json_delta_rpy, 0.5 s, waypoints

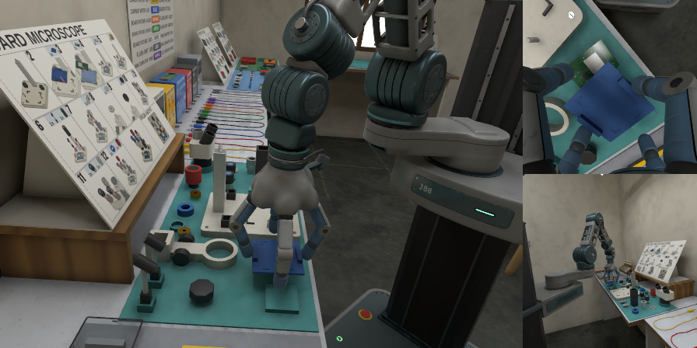R 494 -114 842, 0 0 -100, 67 75 0, 121, tips 0 -70 157, 49 0 158, 0 70 158, -48 0 158. Base. Camera 868 204 1215, -64 -63 -43, -72 69 7

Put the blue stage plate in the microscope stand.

{"arm": {"position": {"x": -85.8, "y": -101.5, "z": 11.5}, "rotation": {"roll": 0.2, "pitch": 0.2, "yaw": -1.6}, "thumb": {"thumb_x": 0.0, "thumb_y": -0.2, "thumb_z": 0.0}, "index": {"index_x": -7.7, "index_y": 0.0, "index_z": -1.0}, "middle": {"middle_x": 0.0, "middle_y": -0.5, "middle_z": -0.1}, "ring": {"ring_x": 7.7, "ring_y": 0.0, "ring_z": -1.1}}}
